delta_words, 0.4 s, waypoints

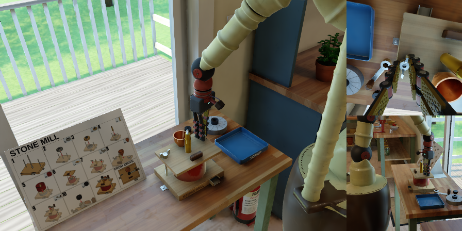R 77 738 949, 0 100 0, -69 0 -73, 17. Camera 892, -3 56 83, 100 5 0

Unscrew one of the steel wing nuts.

R near 1 tipaway 1 ccw 53 close 7
